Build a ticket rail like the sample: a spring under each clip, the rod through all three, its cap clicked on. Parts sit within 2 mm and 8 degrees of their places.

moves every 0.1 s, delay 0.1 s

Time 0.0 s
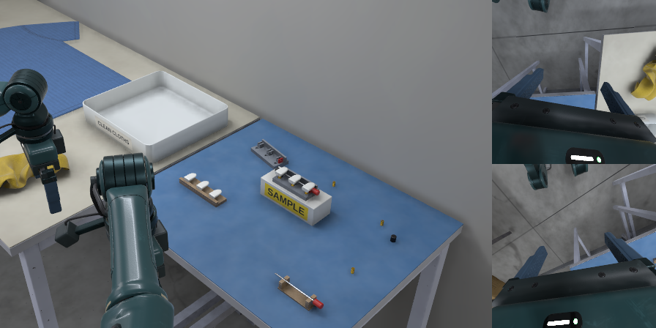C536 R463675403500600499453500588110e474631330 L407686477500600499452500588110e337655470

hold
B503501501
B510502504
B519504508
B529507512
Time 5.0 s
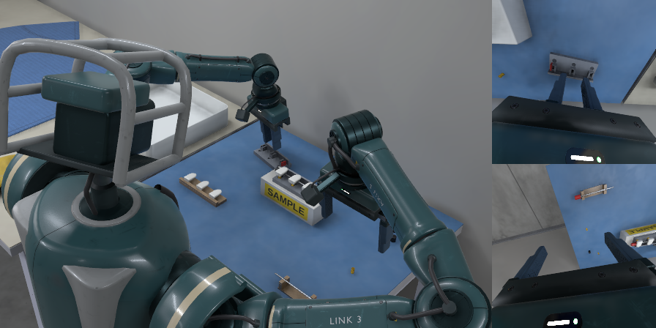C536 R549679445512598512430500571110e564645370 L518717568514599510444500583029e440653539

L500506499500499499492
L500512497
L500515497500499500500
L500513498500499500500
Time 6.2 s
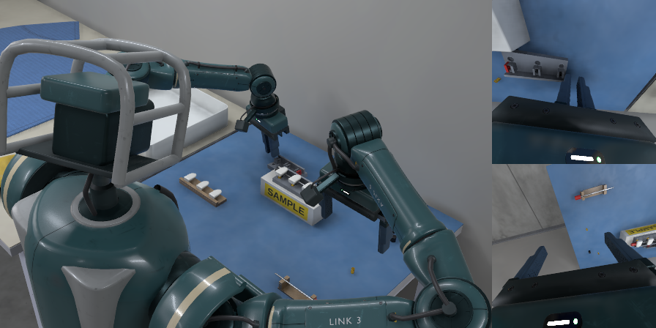C536 R548679445512598512430500571110e564645370 L518723567516598510442502582012e439656540

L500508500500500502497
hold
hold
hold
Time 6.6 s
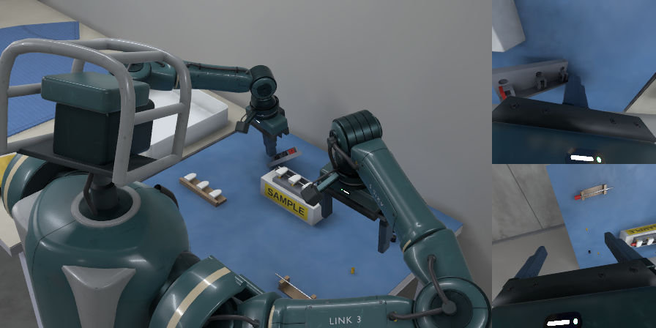C536 R548679445512598512430500571110e564645370 L518724567515598510441500581000e439657540

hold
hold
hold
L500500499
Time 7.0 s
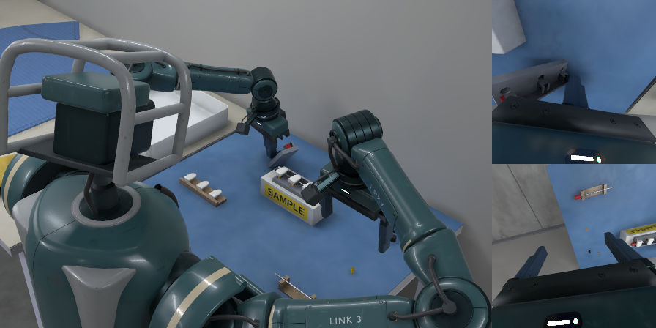C536 R549679445512598512430500571110e563645370 L518725567514598510442500581000e439657540

L501500498
L502499498
L502498498
L502498497
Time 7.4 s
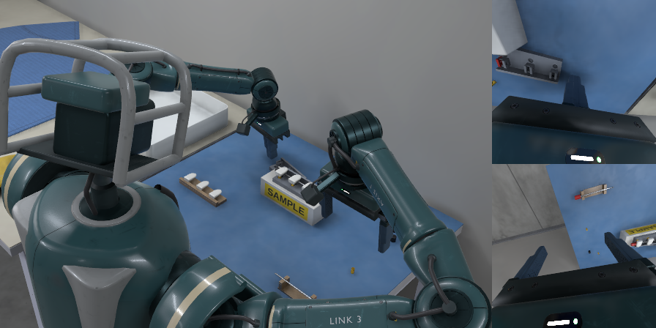C536 R549679445512598512430500571110e564645370 L518725567514598510442500581000e440657540

L502498497
L503499497e502497498
L503499496e502496498
L503500496e502497498
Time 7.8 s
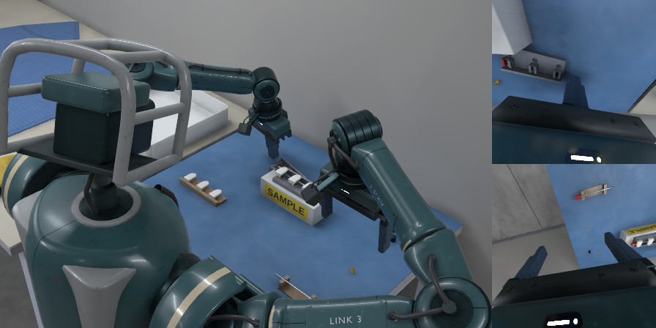C536 R548679445512598512430500571110e564645370 L519724565514598510442500581000e440656540

L502499497500500500530
L501493498
L501487498
L502484496500501500500
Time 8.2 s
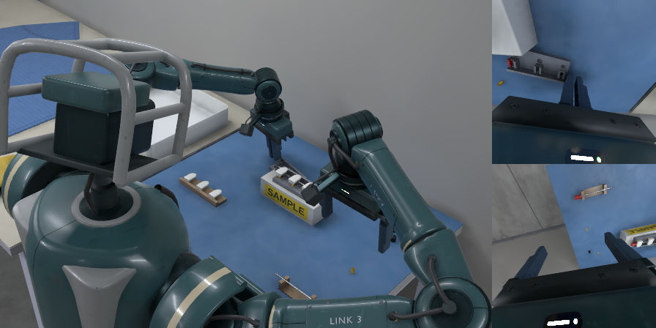C536 R549679445512598512430500571110e564645370 L520723564514598510442500581009e441655539

L505484492500502500500
L508490487500503500500
L510497482500503500500
L511501480500504500500
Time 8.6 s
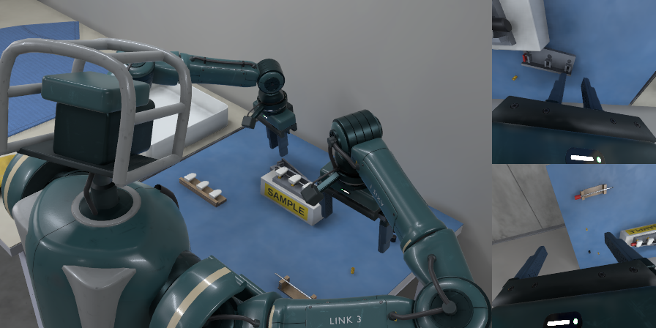C536 R548679445512598512430500571110e564645370 L522717561515598510444500583030e442652538

L511501481500504500500
L509501484500503500500e508498496
L507501487500502500500e506496496
L504500492
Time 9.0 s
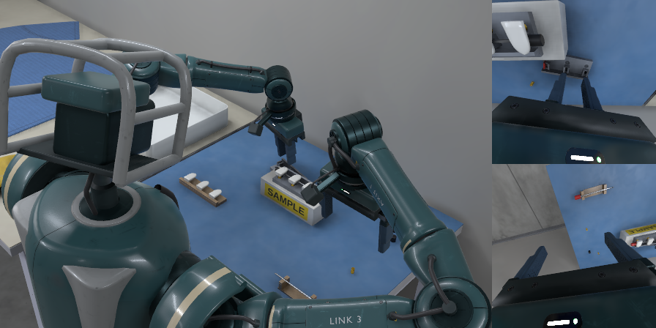C536 R549679445512598512430500571110e563645370 L527717553515598509448500586030e445652536

hold
hold
hold
L500506498499498500492
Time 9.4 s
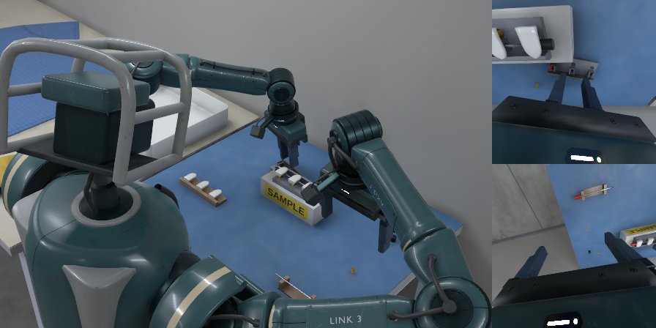C536 R549679445512598512430500571110e564645370 L528717550515598509449500586030e446651536

L500511496499497500500
L500514496500497500500
L500513497500497500500
L500512499
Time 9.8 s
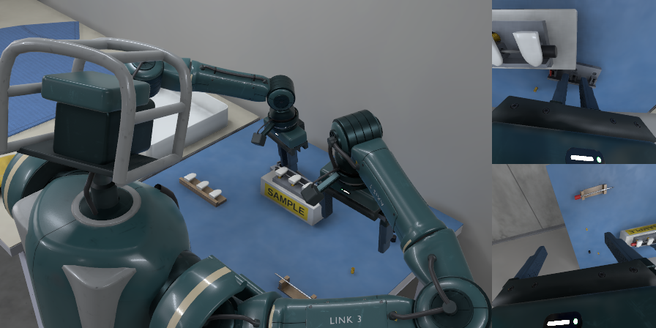C536 R549679445512598512430500571110e564645370 L528722549515598509446500584022e447652536

L500510500
L500506500
hold
hold
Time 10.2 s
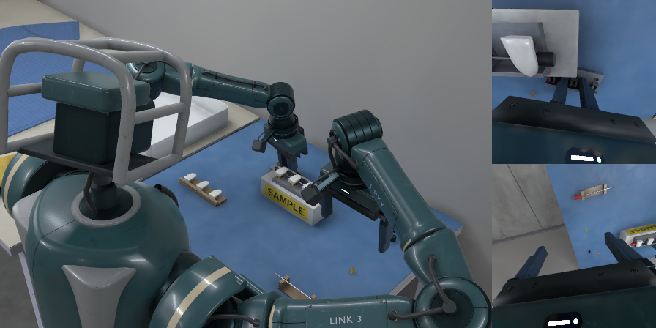C536 R549679445512598512430500571110e564645370 L528725549515598509445500583022e447654536

L500500500500500500491
hold
hold
L500500500500500500494
hold
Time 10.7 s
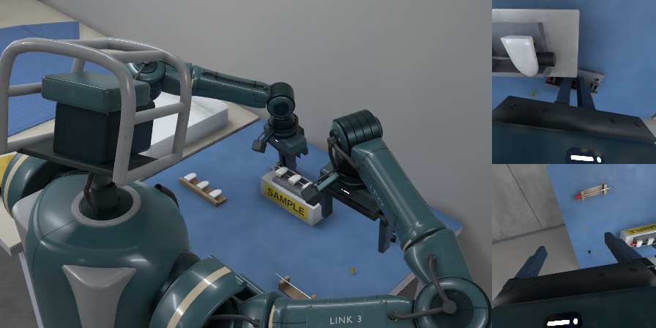C536 R549679445512598512430500571110e564645370 L528725549515598509445500583013e447654536

hold
hold
L500500500500500500495
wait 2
L503493502
L505485504
L505473504
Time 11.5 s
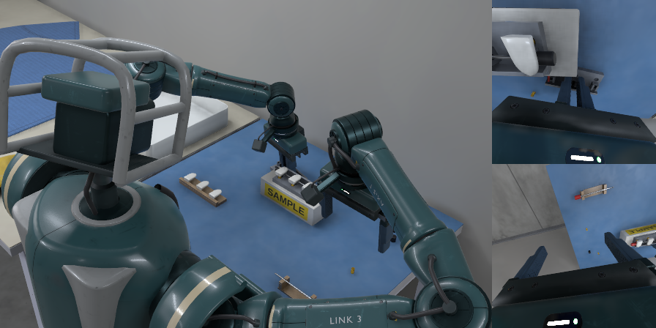C536 R548679445512598512430500571110e564645370 L528724549515599509445500583011e447654536

L504465502e501484494
L503461501e501482493
L501461499e500482493
L496468489500499500500
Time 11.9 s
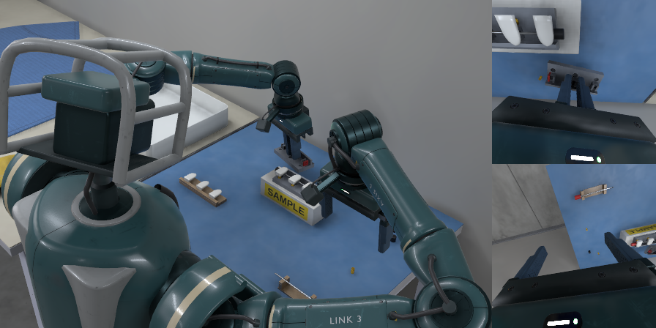C536 R549679445512598512430500571110e564645370 L530710550515598509445501583011e448649534

L489476475501497500500
L481487459500496500500
L475495448500495500500e479480500
L473500444500494500500e481479497
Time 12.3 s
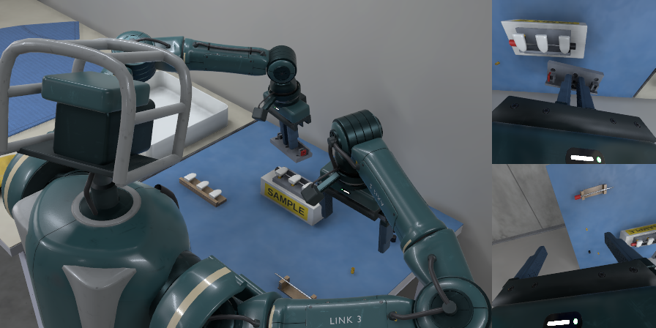C536 R549679445512598512430500571110e564645370 L526700540515598510442500581011e443641533

L473501443499494501500e486481495
L472501443499494501500e491482492
L473501444499494500500e494483491
L476505450499495500500e499486490
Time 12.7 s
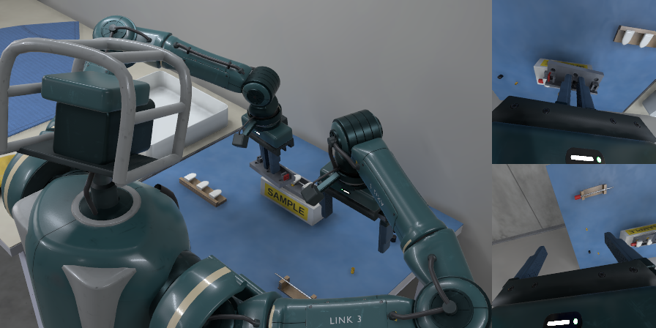C536 R549679445512598512430500571110e564645370 L514700516514598512435500576011e436632531

L481511460499496500500
L489521477
L497529491500499500500
L500534498
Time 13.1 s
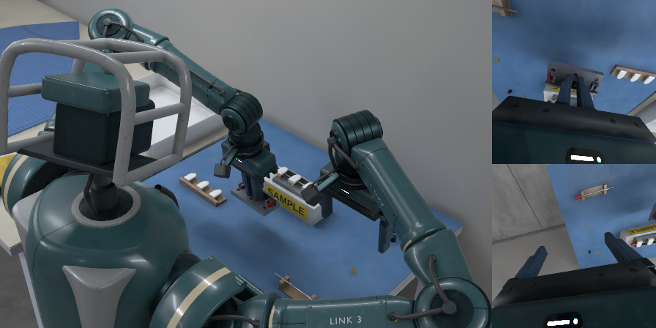C536 R548679445512598512430500571110e564645370 L506704499513598512430500572011e437628528

L500534499
L500531500e511511502
L500529500e511509501
L500520500e508507501
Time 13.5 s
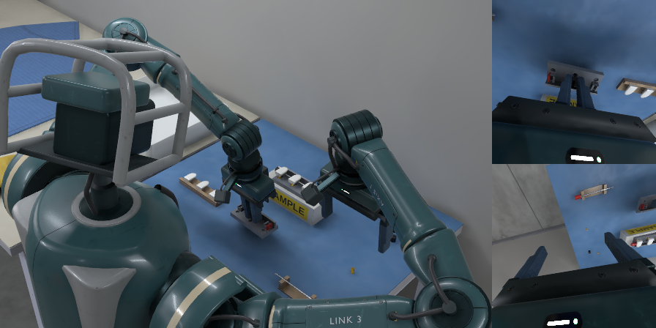C536 R549679445512598512430500571110e564645370 L506719498513598513430500571011e442633529

L500511500e504505501
L499505500e501502500
hold
hold
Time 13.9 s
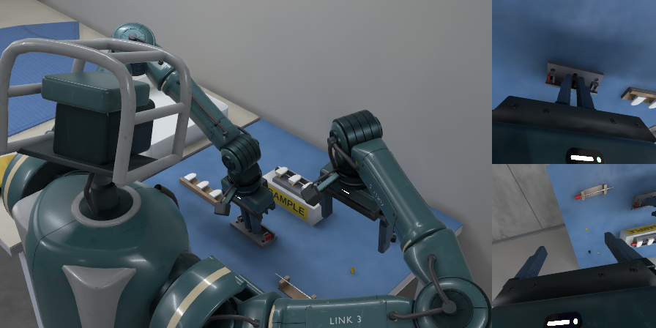C536 R549679445512598512430500571110e564645370 L506725498513598513430500572011e445635529

L500501500499500501512
hold
L500500500500500500500
hold
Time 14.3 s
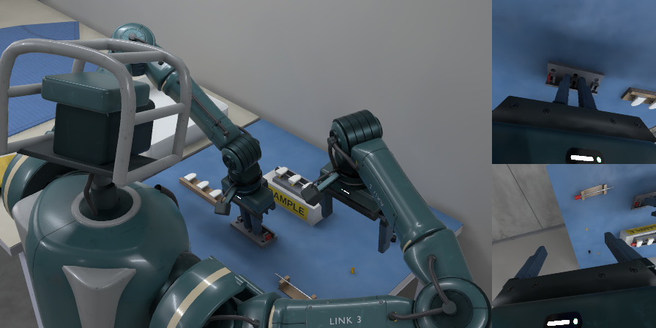C536 R549679445512598512430500571110e564645370 L506725498513599512430500572021e445636529

R500501501500500500460 L500499500
R501503507500500500460 L500492500
R503507516500500500460e501495512 L499483501
R505513528500500500460 L493477507
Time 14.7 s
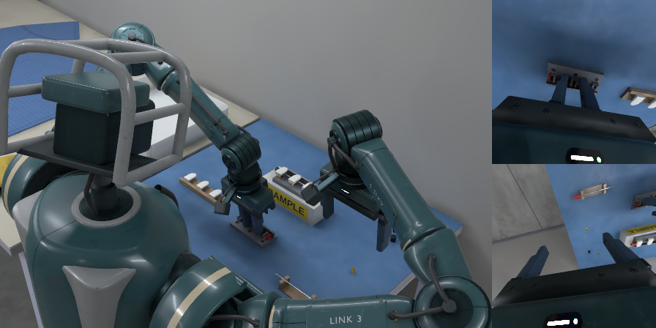C536 R549680447512598512430500571100e564645371 L506724498513598512430500572023e444635529

R507517539500500500460 L485476513
R508521547500500500460 L473477524
R509523550500500500460 L462479532e444496513
R509523552501500500460 L457479536
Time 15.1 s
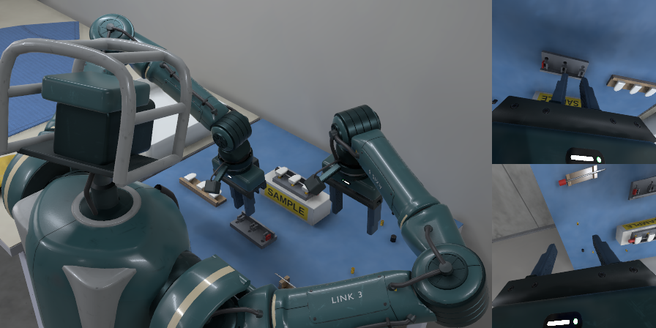C536 R552687462512599512430500571064e565644384 L499714504513598512430500572023e432632532

R510523552 L457479536
R510523553e494506547 L457479537
R510523553 L456479537
R510523552 L456479537
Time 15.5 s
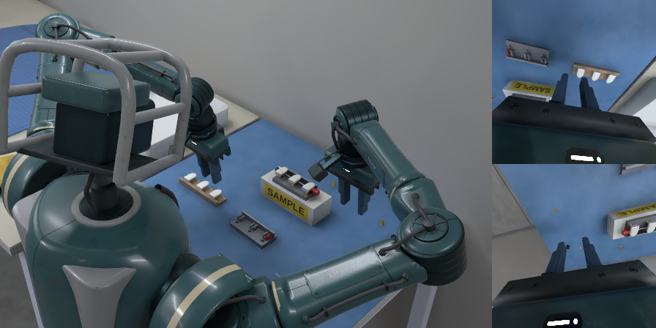C536 R556697485512599512430500571028e564646405 L481704519514598512430501572023e404635537

R510524552 L457480536
R510524553 L460481534
R509523552 L463483531501499501500
R509521548 L473487524
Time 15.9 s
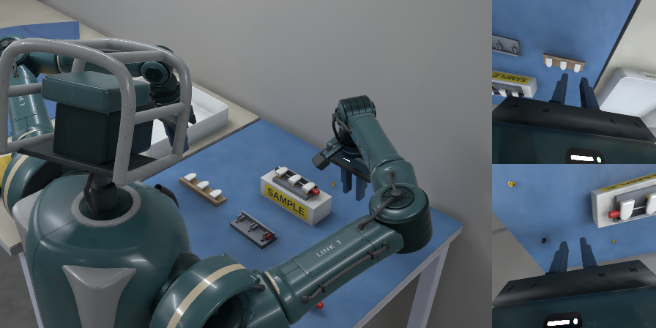C536 R560707507512599512430500571024e558653426 L462696534514598511431502572023e380647535

R508519543 L483491515
R506514532 L492496508
R504509520 L497499503
R503504510
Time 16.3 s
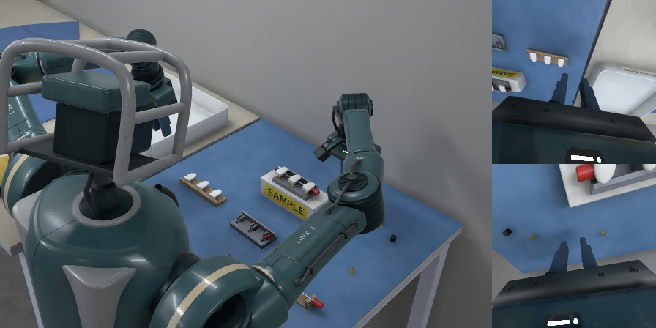C536 R563715525512599512430500571024e545661444 L454692542513598512430501571023e373653533

hold
hold
hold
hold
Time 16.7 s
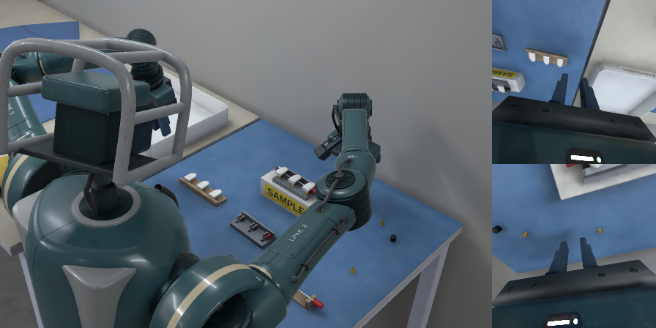C536 R564717528512598512430500571024e542663447 L454692542513598512430500571023e373653533

B507500500
B518500500
R501501501499500500500 B523500500
B517500500
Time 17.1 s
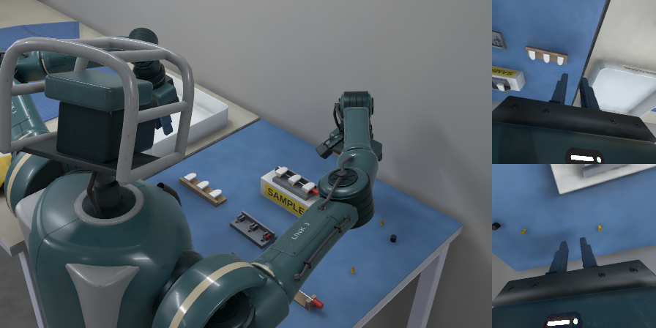C536 R566716530513598513430500571024e545663449 L456691544513598512430500571023e376653535

hold
hold
hold
hold
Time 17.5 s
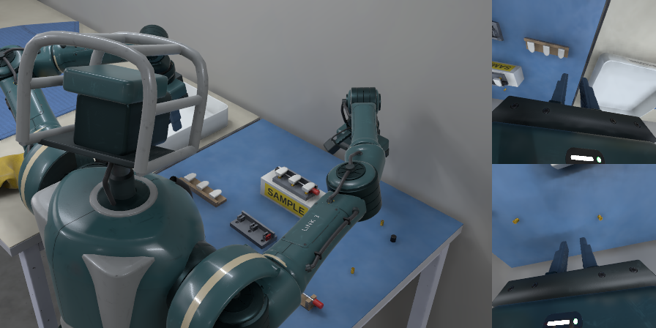C536 R569716533513599512430500571024e547663453 L459692547513598512430500571023e379653539

hold
R499500500
R492501503
R484501507
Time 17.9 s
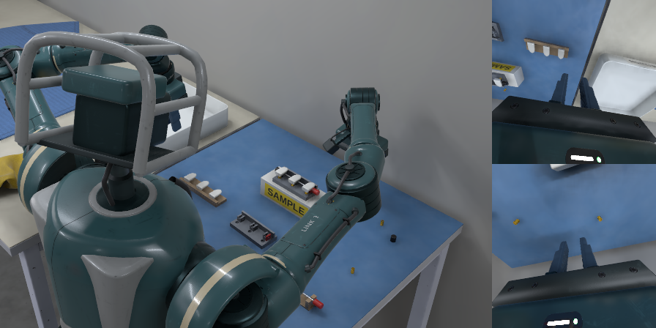C536 R569716533513599512430500571024e547663453 L459692547513598512430500571023e379653538

R475501511
R471502512
R474502511
R481501508
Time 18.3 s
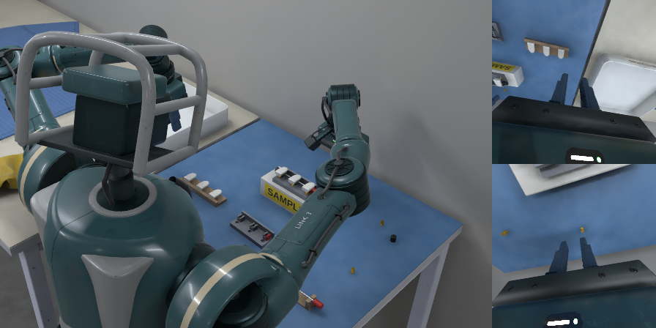C536 R558717537513598512430501571024e543663456 L459692547513598512430500571023e379653538

R489501504
hold
hold
hold
R500507500501500500496
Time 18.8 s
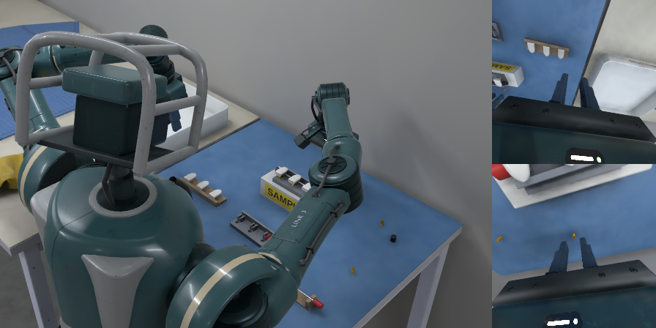C536 R554717539513598512430501571024e540663458 L459692547513598512430500571023e379653538

R501514500
R501517500
R501517500
R500515500
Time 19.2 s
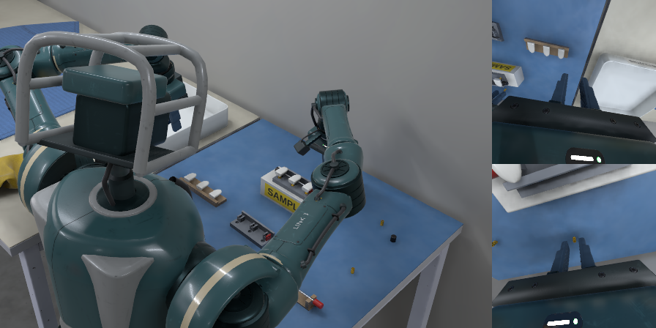C536 R554722539513598513430500571020e541665457 L459692547513598512430500571023e379653538

R500512499
R500506500
hold
hold
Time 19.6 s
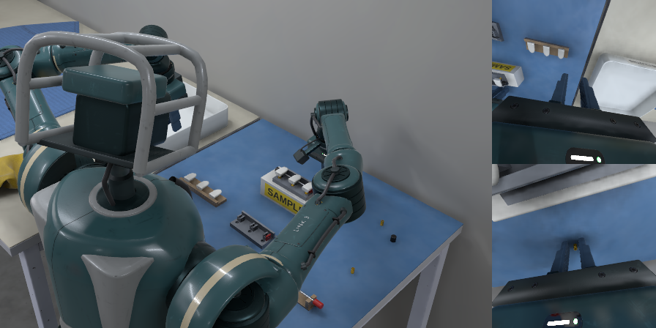C536 R554727539513598513430500571020e542668457 L459692547513598512430500571023e379653538

R500500500500500501496
hold
hold
R500500500500500500496
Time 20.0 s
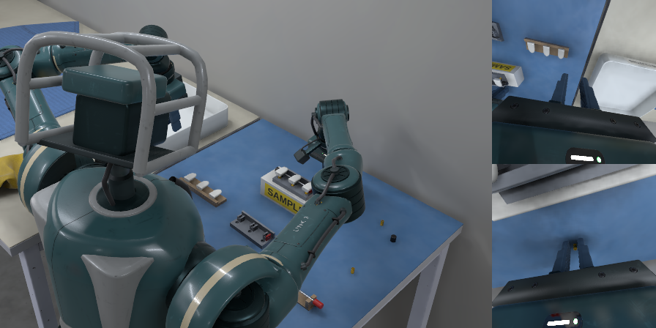C536 R554727539512598513430499571016e542668457 L459692547513598512430500571023e379653538

hold
R500500500500500499497
hold
R500500500500500500497
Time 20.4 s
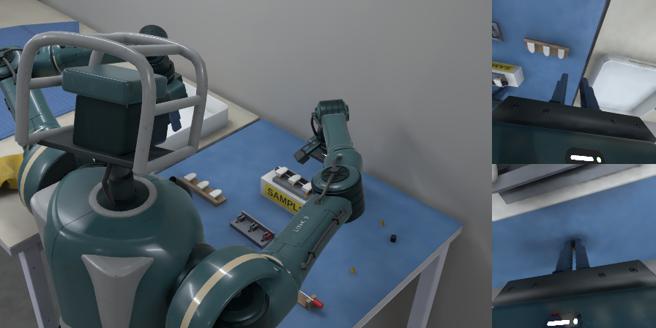C536 R554727539512598513430500571007e542668457 L459692547513598512430500571023e379653538

hold
hold
hold
hold
R500491500
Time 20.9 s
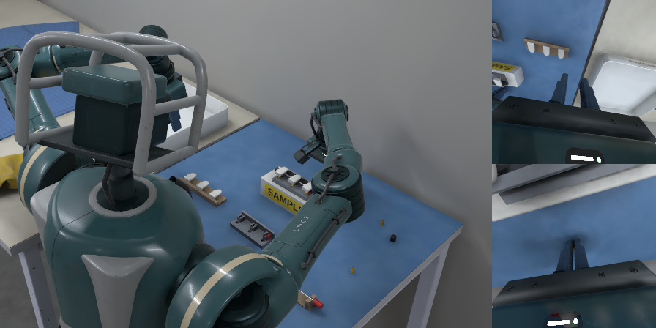C536 R554727539512598513430500571006e542668457 L459692547513598512430500571023e379653538

R500481500
R498472499
R495467496
R488459492
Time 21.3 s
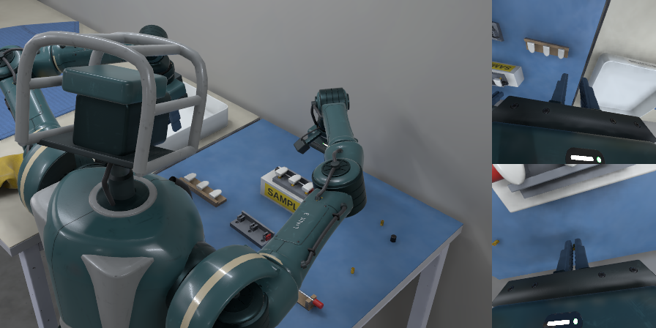C536 R554718539512598513430500571006e541664457 L459692547513598512430500571023e379653538

R478455486
R466468479
R456485472
R450496468
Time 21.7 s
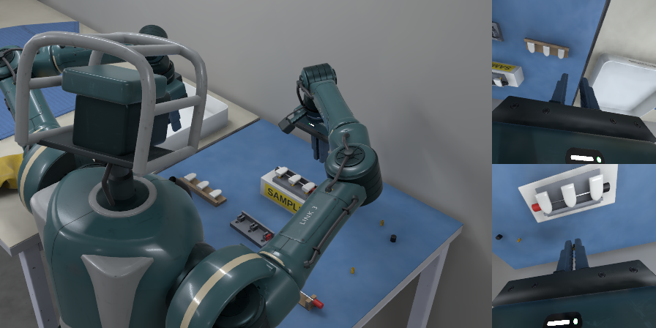C536 R542703531513598513430500571006e546653451 L459692547513598512430500571023e379653538

R448500467
R447501467e503486491
R447501467e498486495
R449502468e496489498
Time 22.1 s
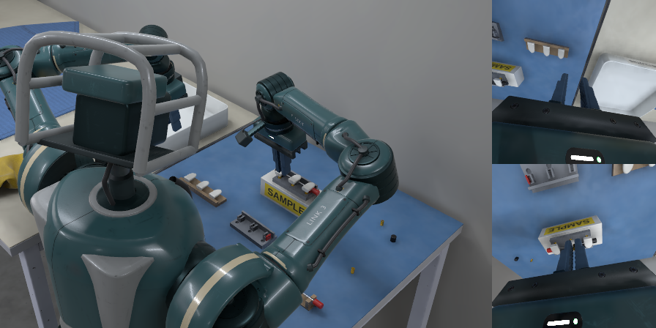C536 R520702517513598513430500571006e550647445 L459692547513598512430500571023e379653538

R451504469e493490501
R461512476
R472521483499500501500
R482529489
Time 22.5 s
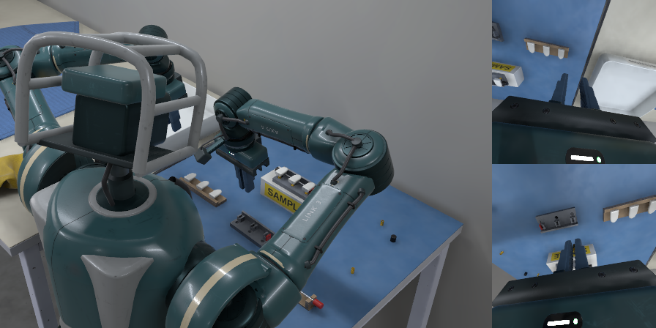C536 R502706506513598513430500571006e547642445 L459692547513598512430500571023e379653538

R487531492
R490527494
R492521495
R496512497
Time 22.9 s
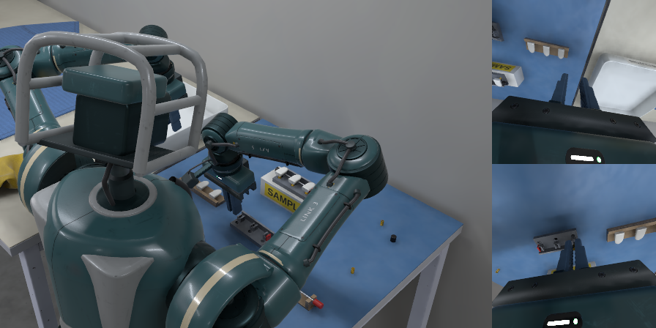C536 R496718503513598512430500571006e546647449 L459692547513598512430500571023e379653538

hold
hold
hold
R502505500500501500500
R503511500
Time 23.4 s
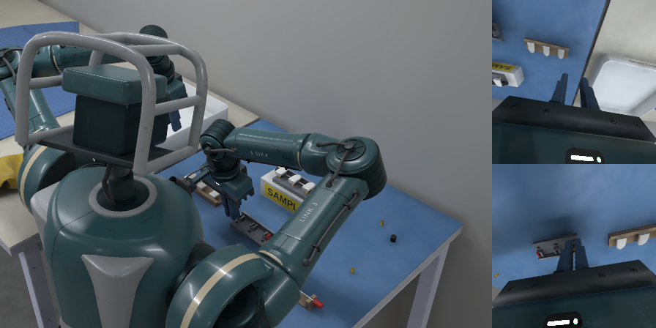C536 R496720502512598512430500571006e546648449 L459692547513598512430500571023e379653538

R503511500500501500500
R502508500
R502505501
R502503501
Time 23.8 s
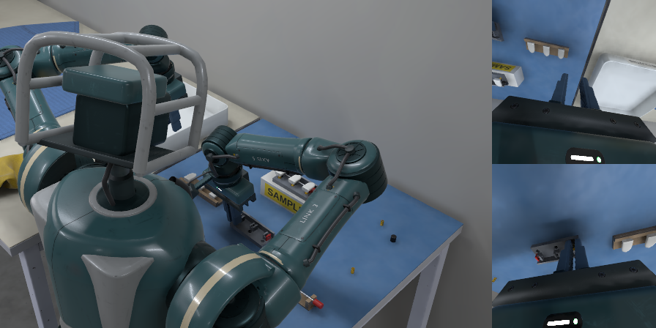C536 R497724502513598512431500572006e546650450 L459692547513598512430500571023e379653538

R501503501
R501503501
hold
hold
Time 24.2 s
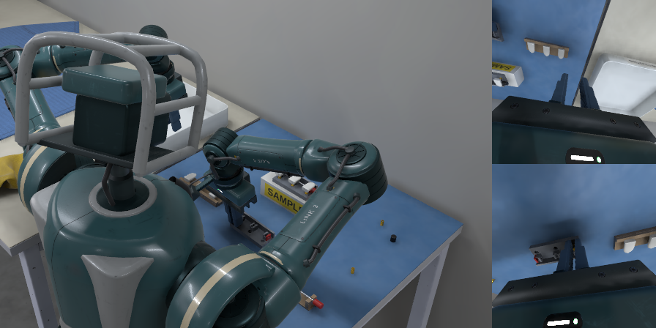C536 R497725502513598512431500572006e547651450 L459692547513598512430500571023e379653538

R501502502
hold
R501502501
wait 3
R500502500
R499502500
hold
hold
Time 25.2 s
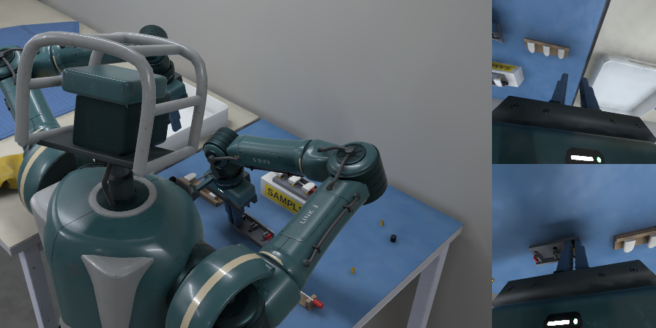C536 R497725503513598512431500572006e547651450 L459692547513598512430500571023e379653538

R500502499
hold
R501500499
hold
